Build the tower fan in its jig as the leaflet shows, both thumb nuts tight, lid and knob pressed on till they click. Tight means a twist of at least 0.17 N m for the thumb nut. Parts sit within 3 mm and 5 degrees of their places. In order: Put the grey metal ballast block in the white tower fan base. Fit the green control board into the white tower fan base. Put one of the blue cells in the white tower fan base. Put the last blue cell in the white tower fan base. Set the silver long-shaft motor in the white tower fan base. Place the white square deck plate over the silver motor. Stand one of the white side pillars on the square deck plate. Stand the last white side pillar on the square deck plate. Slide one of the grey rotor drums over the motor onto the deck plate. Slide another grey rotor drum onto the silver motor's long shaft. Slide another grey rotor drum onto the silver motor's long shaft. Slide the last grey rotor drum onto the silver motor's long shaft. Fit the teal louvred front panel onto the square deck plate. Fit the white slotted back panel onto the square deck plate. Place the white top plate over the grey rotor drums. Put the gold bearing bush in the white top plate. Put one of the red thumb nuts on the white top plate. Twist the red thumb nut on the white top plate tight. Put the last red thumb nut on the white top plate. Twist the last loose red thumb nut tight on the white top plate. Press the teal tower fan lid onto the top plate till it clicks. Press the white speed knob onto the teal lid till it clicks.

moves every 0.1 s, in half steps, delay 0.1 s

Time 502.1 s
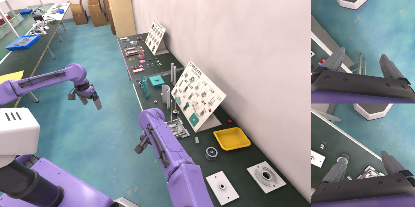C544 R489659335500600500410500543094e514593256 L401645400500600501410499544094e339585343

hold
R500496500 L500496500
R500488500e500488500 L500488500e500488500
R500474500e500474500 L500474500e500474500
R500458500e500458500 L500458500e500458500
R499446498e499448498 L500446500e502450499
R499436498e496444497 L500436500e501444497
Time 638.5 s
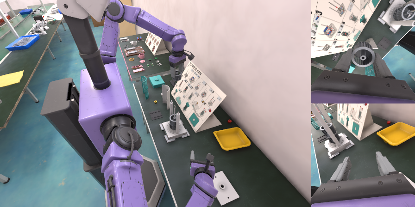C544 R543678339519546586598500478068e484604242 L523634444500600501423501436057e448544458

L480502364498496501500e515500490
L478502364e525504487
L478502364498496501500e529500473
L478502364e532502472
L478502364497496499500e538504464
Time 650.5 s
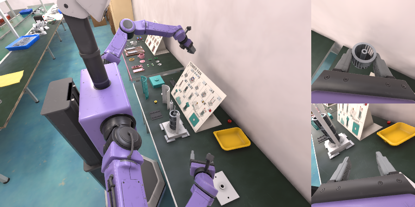C544 R543678339519546586598500478068e485604242 L561628530553577535555500416056e451573488

L475422409494534506500
L465464378496546497500
L459494363499554489500
L458514357500558487500
L459520354500558487500
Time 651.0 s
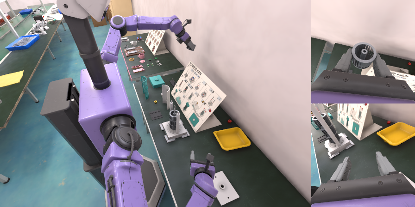C544 R542678339519546586598500478068e485604242 L554620507562577516527498404056e436571491

L459522354500558487500
L458522352500558487500
L456522352501558484500
L456520352501558484500
L454522353499558485500
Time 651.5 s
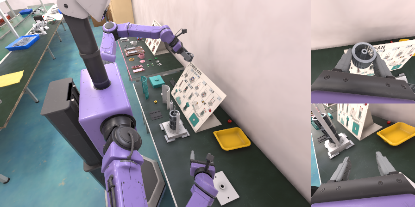C544 R543678339519546586598500478068e485604242 L546624480570571492491498400056e426579496

L454522353497558486500
L451522352493558488500
L451520352492558489500
L449522353490558489500
L448522354490558489500
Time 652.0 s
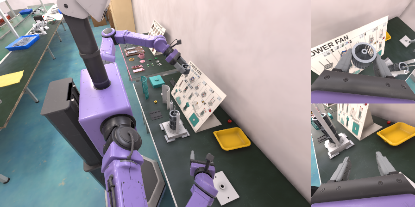C544 R542678339519547586598500478068e485604242 L536629447566563459448499414056e421588499

L448522354487558489500
L445520353487558489500
L445520353487558489500
L444520355488558490500
L444522355488558490500
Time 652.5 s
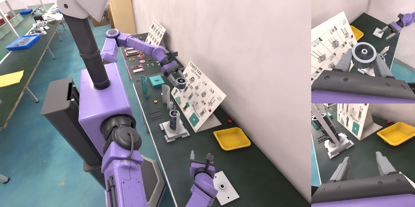C544 R542678339520547586598500478068e485604242 L525633417548554431418498442056e429590499

L445524362488556490500
L454534387489546492500
L467540420492532493500
L481534456494518497500
L490520481
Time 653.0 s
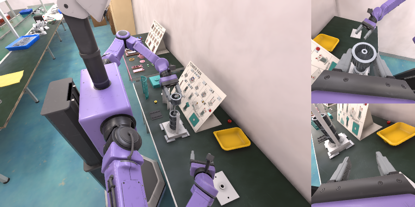C544 R543678339519547586598500478068e484604242 L516640395527548416405500469056e443594498

hold
hold
hold
L500500500
L500504500
L500514500
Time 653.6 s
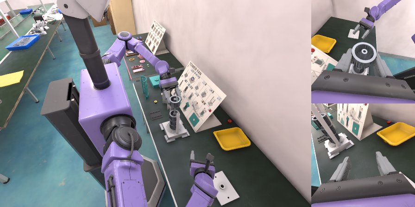C544 R543678339520546586598500478068e485604242 L516641395526547416405500470056e443594498

L500522500
L500522500
L500516500
hold
hold
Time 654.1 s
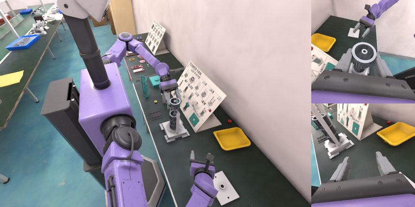C544 R543678339519547586598500478068e485604242 L516645394526547416405500470056e444596498

hold
L500524500
L500546500
L500568500
L500570500e519526497
L500558500e513520500
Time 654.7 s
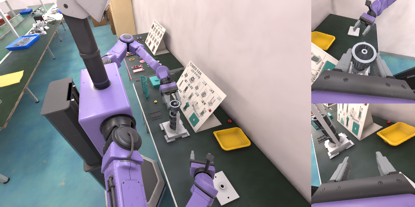C544 R543678339520547586598500478068e484604242 L516652394526547416405500470056e446600498

Re496504497 L498540501
hold
hold
L501502502
hold
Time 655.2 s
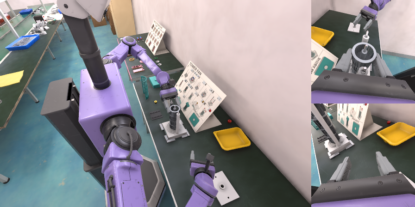C544 R542678339520547586598500478068e484604242 L516659395526547416405500470056e448602498

hold
hold
L499500498500500500514
L499500498500500500512
hold
L500500500
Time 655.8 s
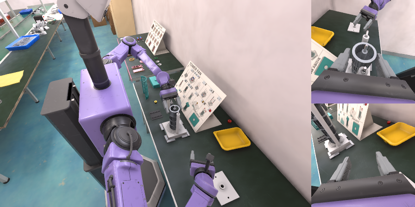C544 R543678339519546586598500478068e484604242 L516659394526547416405500470068e448602498

L498496513
L491488534
L484480556
L477474568
L475474572
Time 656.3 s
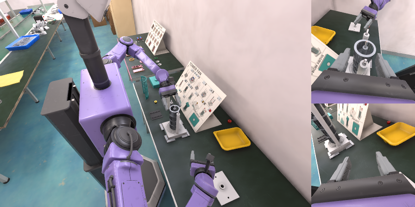C544 R543678339519546586598500478068e484604242 L514656402527547416405500470068e439603500

L476472574
L481470576504494503500
L487466582508486507500
L492464588514476513500
L497464588517468516500
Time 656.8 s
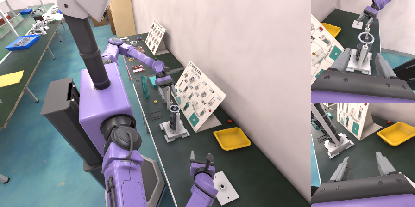C544 R543678339519546586598500478068e484604242 L510650418531551419407499464068e421604501

L501466588521462518500
L503466587524460519500
L503466587524460519500
L501464588524460519500
L501464588524460519500
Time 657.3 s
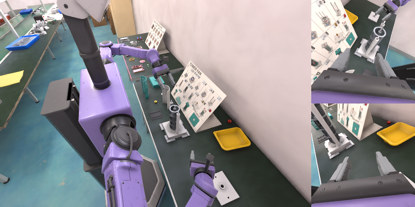C544 R543678339519546586598500478068e484604242 L510643435542565436419495441068e409607500

L501464588524460519500
L498466587522460520500
L496468586522460520500
L489474583520460521500
L480480578519460524500
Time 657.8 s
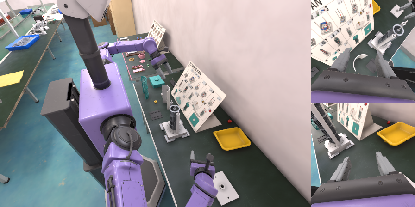C544 R543678339519546586598500478068e484604242 L509636454547580463442496419068e405608498

L469492570518460525500
L458502565514460527500
L447512558510460528500
L436522550509460529500
L430528544507460530500
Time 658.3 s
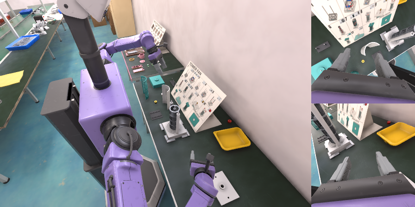C544 R543678339519546586598500478068e484604242 L501636468538591483468496405068e401610497

L426534539504460529500
L424534540504460529500
L421534539504460529500
L421534539505460531500
L422534537503460532500
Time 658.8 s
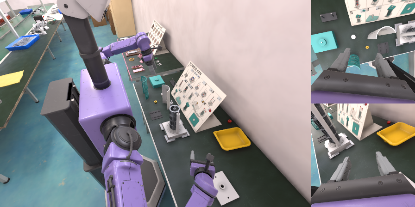C544 R543678339519546586598500478068e484604242 L485643476523597494497495400068e394615493

L422534537503460532500
L424534536502460530500
L431530532503466528500
L443522525502472521500
L462514518504482516500
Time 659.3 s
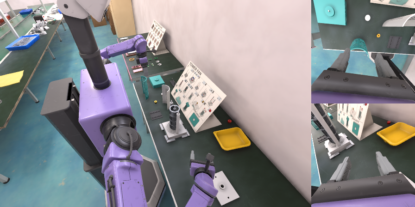C544 R542678339519546586598500478068e484604242 L470650483504600499524498403068e387617489

hold
L493504504
hold
hold
hold
L501524502500498500526
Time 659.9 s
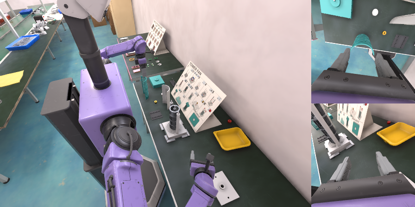C544 R543678339519546586598500478068e484604242 L467651484500600500528500404068e386617489

L501548502500496500500
L501570502
L498576501
L497578499
L499576498
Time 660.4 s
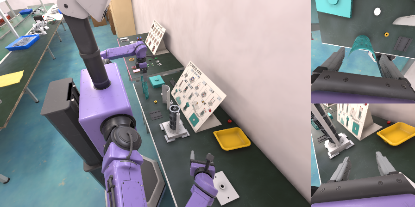C544 R543678339519547586598500478068e484604242 L468660484500600500530500404094e385618488

L500564500
L500550500
L500528500
L500514500
hold
